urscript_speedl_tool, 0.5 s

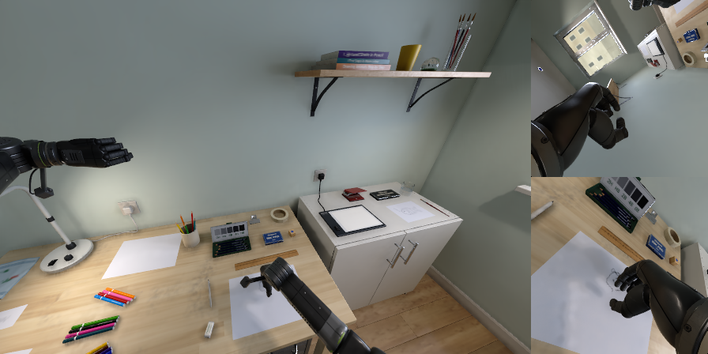R 8 722 399, 3 99 -14, -23 14 96, 25, tips 15 27 124, 21 67 125, 4 66 125, -12 68 122, -28 70 109. L -427 199 518, 35 13 93, -93 -5 35, 6, tips 17 -32 106, 18 -62 108, 7 -43 74, -10 -40 66, -21 -39 60. Camera 759, 0 48 88, 100 0 0

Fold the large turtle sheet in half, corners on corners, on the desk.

speedl(in_tool([0.001, 0.004, 0.040, 0.00, 0.00, 0.00]), a=5) # right
rq_move(189) # right
set_thumb([0.000, 0.000, 0.000]) # right
set_index([0.000, 0.000, 0.000]) # right
set_middle([0.000, 0.000, 0.000]) # right
set_ring([0.000, 0.000, 0.000]) # right
set_little([0.000, 0.000, 0.000]) # right
speedl(in_tool([0.000, 0.000, -0.001, 0.00, 0.00, 0.00]), a=5) # left
rq_move(240) # left
set_thumb([0.000, 0.000, 0.000]) # left
set_index([0.000, 0.000, 0.000]) # left
set_middle([0.000, 0.000, 0.000]) # left
set_ring([0.000, 0.000, 0.000]) # left
set_little([0.000, 0.000, 0.000]) # left
